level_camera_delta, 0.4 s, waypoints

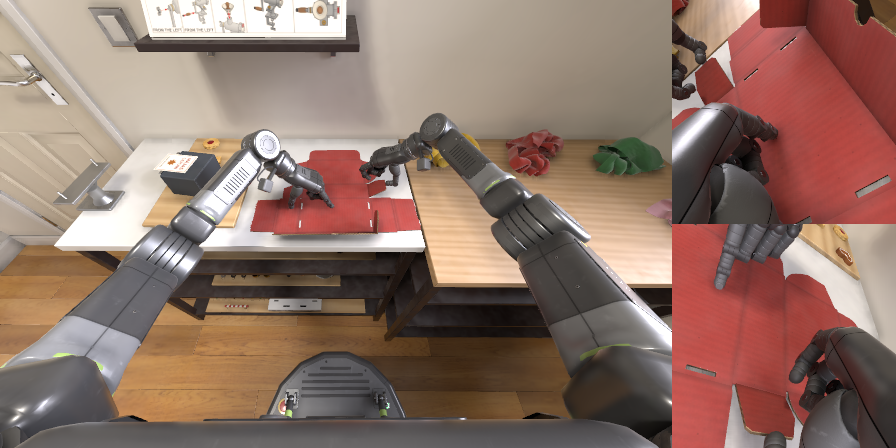R 128 503 534, -8 100 3, -95 -9 29, 28, tips 16 16 107, 16 76 107, 6 44 74, -10 40 66, -21 39 60. L -73 525 459, -1 100 1, -100 -1 -4, 73, tips 15 13 122, 15 -107 123, 6 -43 74, -10 -40 66, -21 -39 60. Base. Camera 537, 0 80 60, 100 0 0

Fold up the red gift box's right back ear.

R508494501500500500496t501504499i500500500m500500500l500500500 L500515497499500502485t499495501i503496498m500499500r500500501l500500500 B500500500
